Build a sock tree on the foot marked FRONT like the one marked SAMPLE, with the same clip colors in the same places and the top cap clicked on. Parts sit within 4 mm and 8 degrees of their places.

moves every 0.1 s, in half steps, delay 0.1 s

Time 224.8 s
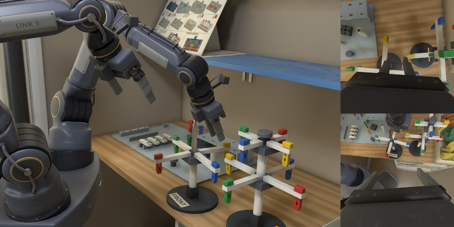C516 R483553464538583540572500431110e390515407 L542596516537590522544504410033e456508532

L519526629493500505500
L513532630495500505500
L507536624496500503500
L503542625496498503500
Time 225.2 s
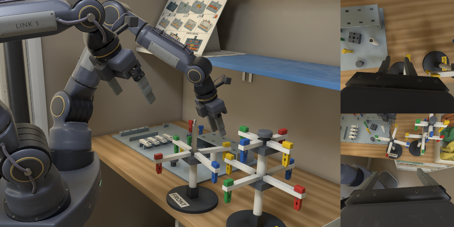C516 R483553464538583540572500431110e390515407 L546602543533593518544502410039e460508546

L502550621496500503500
L498558617496500503500
L500562599
L501560575
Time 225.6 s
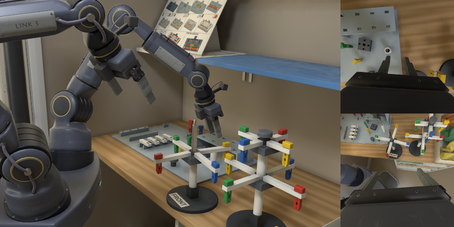C516 R483553464538583540572500431110e390515407 L546613567531594515544500410039e464511558

L504552549500500500500
L504544531
L504526515
L501514506
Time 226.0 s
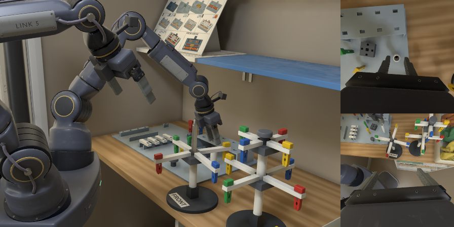C516 R483553464538583540572500431110e390515407 L548624576530594515544500410039e470516563

L500504502
hold
hold
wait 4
L498526500
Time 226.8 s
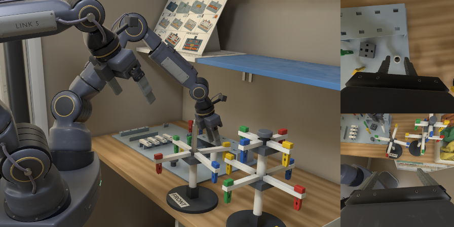C516 R483553464538583540572500431110e390515407 L548625577531594515544500410039e471517563

L498552500
L498556500
L498542502498498500482
L498522502
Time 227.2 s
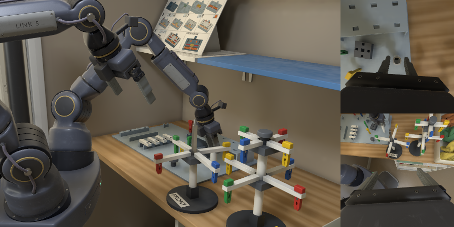C516 R483553464538583540572500431110e390515407 L548633576530594515544500410039e476521562

hold
hold
hold
hold
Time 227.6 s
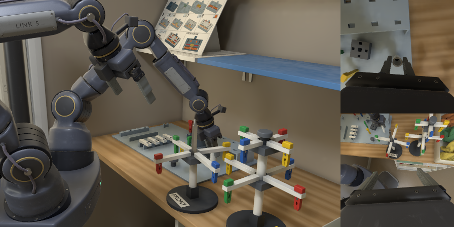C516 R483553464538583540572500431110e390515407 L548636576530594515545500411024e477522562

L498496502
L498474502
L496446500
L491412493500502500500
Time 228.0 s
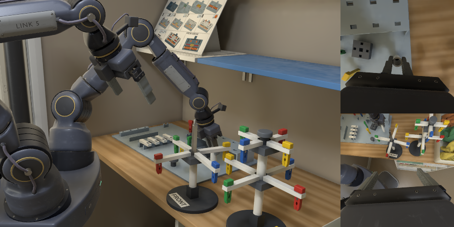C516 R483553464538583540572500431110e390515407 L548632576530594515545500410024e476521563

L484392482
L474382467500504500500
L465386454500506500500
L463394441500508500500
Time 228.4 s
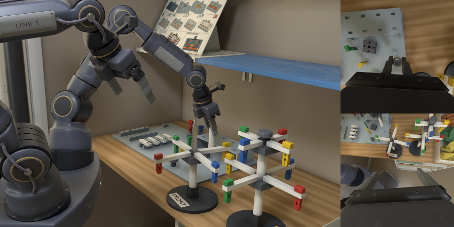C516 R483553464538583540572500431110e390515407 L544610571531594514542499409024e463512563

L462398431500510500500
L463406425500510502500
L462406417500510502500
L462410413500508500500
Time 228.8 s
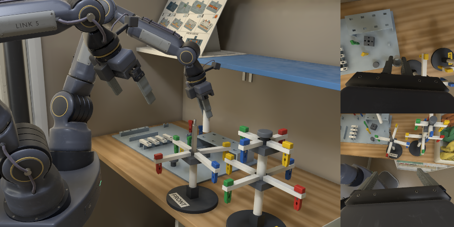C516 R483553464538583540572500431110e390515407 L537590556532594512536500407024e448505563

L464416411500508500500
L467420405500510500500
L469426402500508500500
L473440408500504500500
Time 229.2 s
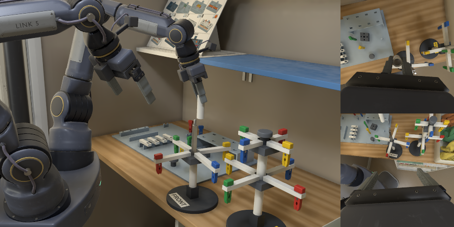C516 R483553464538583540572500431110e390515407 L529570534533594510530500404024e439502561

L478454417
L482476435
L483496454498502500500
L488508478
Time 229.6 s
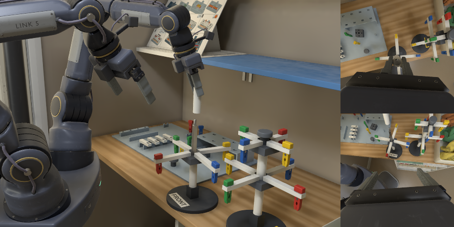C516 R483553464538583540572500431110e390515407 L526564520533594510529500404024e440502557

L493512493
hold
hold
hold
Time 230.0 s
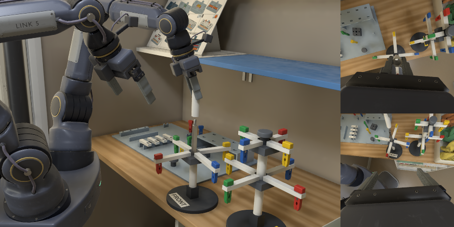C516 R483553464538583540572500431110e390515407 L525566518533594509528499404024e440502556

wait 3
L498502504
L498506504500500502500
L499508506
L500510504
L498510504
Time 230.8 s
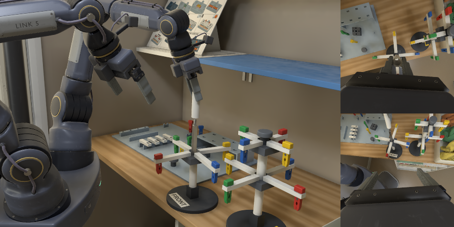C516 R483553464538583540572500431110e390515407 L525567518532594509528500404024e441502556

L496510502
L498508502
L498510502
L498510504
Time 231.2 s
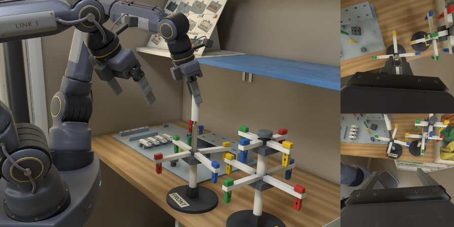C516 R483553464538583540572500431110e390515407 L525570518532594509528500404024e441502556

L498510504
L498508502
L498508502
L498510502
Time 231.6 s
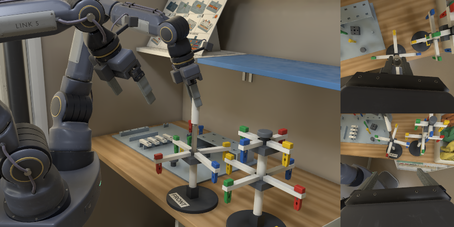C516 R483553464538583540572500431110e390515407 L525572518532594509528500404024e441502556

L498510504
L498510504
L498508502
L498508502
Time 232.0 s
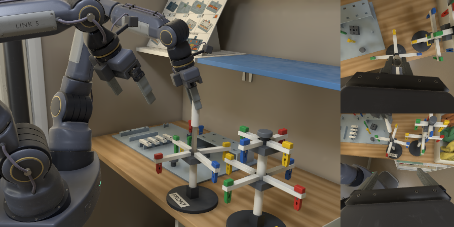C516 R483553464538583540572500431110e390515407 L525574519532594509528500404024e442502556

hold
hold
hold
L498520502
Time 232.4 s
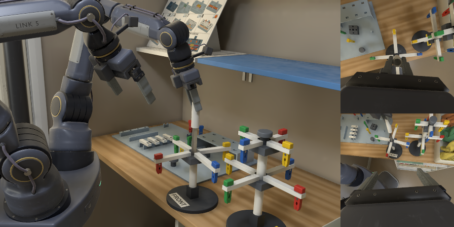C516 R483553464538583540572500431110e390515407 L525575519532594509528500404024e442502555

L498542502
L498560502
L498564504
L498564504
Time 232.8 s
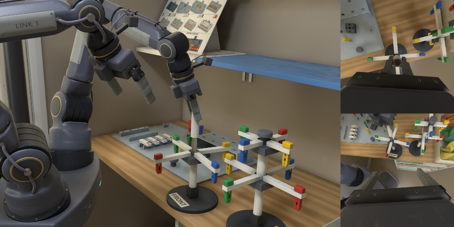C516 R483553464538583540572500431110e390515407 L525584518532594509528500404024e444502554

L496562502
L496552502
L498534502500500500510
L498516504
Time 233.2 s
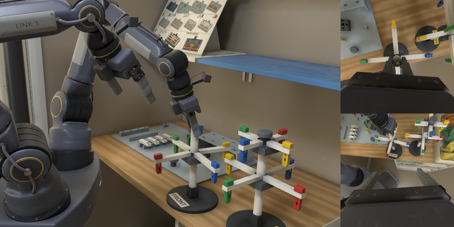C516 R483553464538583540572500431110e390515407 L525597518532594509528500404024e448503550

hold
hold
hold
hold
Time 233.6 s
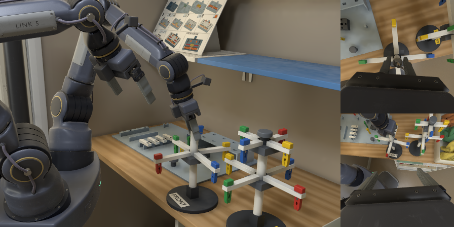C516 R483553464538583540572500431110e390515407 L525598519532594509528500404034e448503550

L498496500
L490474499
L480450498
L476438495
L474446497
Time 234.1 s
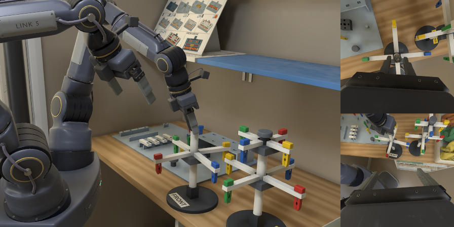C516 R483553464538583540572500431110e390515407 L522591518532594509528500404034e446503552

L469462506
L463480522
L462508552500498498500
L464534580500498496506
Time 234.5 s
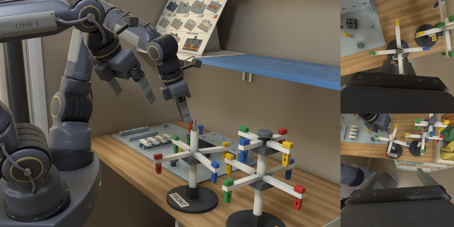C516 R483553464538583540572500431110e390515407 L516585520532594509528500404034e439501557

L478554598501498494500
L493564608503498494518
L509568612503496492500
L521568611503496492513
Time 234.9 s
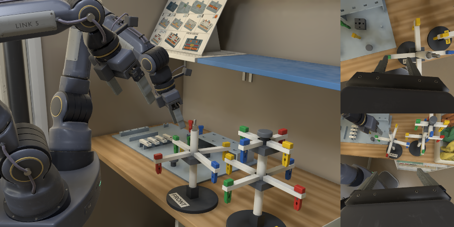C516 R483553464538583540572500431110e390515407 L513596540536593511530500405052e433502566

L529568608503496492500
L536566605503496492509
L544566608503496490500
L548562606503498490500
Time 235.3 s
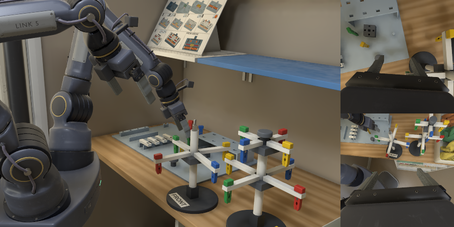C516 R483553464538583540572500431110e390515407 L520610562540591513533500405074e439503566

L552562607505498493500
L554562605505496493500
L554560603503496492500
L552558603501498494503
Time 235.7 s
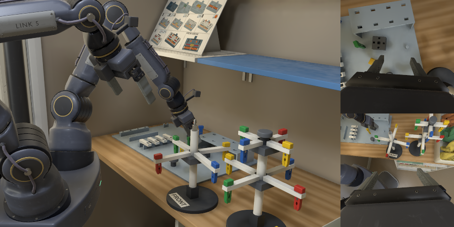C516 R483553464538583540572500431110e390515407 L530624584545588517535501406074e455508567

L541550594
L530542584500500498500
L517532564
L505522545
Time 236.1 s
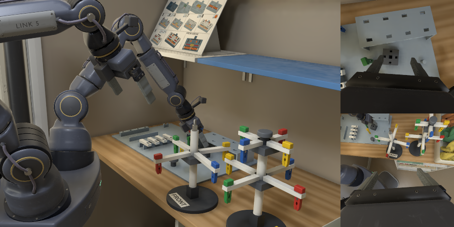C516 R483553464538583540572500431110e390515407 L538635604546587517535500406077e465521583

L497512524
L497506512
L498502504
L498500502
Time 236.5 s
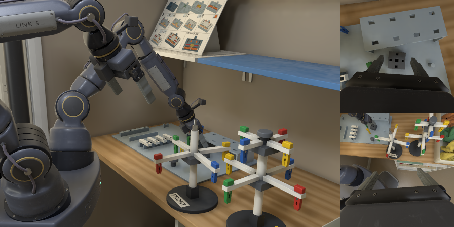C516 R483553464538583540572500431110e390515407 L538637608546587517535500406077e465523586

hold
hold
hold
hold
L498500500
hold
hold
L498498500
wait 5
L498518502500500498500
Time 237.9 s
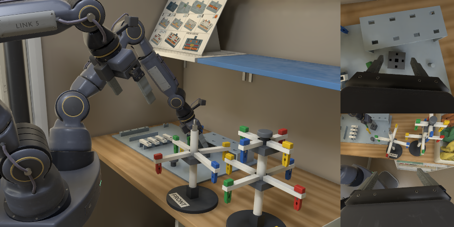C516 R483553464538583540572500431110e390515407 L538637607546587517535500406077e466523586

L498534502
L498542500
L500540500
L498534502
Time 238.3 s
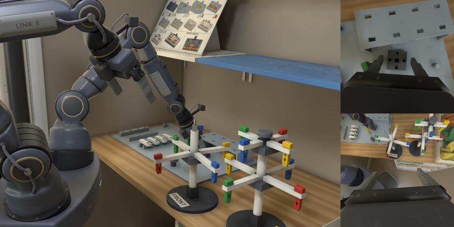C516 R483553464538583540572500431110e390515407 L538644607547587517535500406077e470525584

L498524502500500498474
L498512502
hold
hold
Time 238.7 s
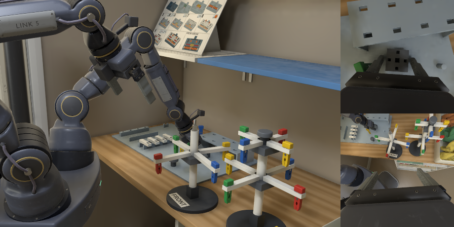C516 R483553464538583540572500431110e390515407 L538648607548586518535500406077e475529583

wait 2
L498500500
hold
L498496500
L496478498
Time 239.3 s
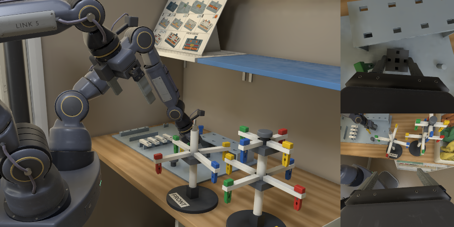C516 R483553464538583540572500431110e390515407 L538648607548586518535500406060e475529583

L493456491
L486432468
L478416445500498500500
L475402424
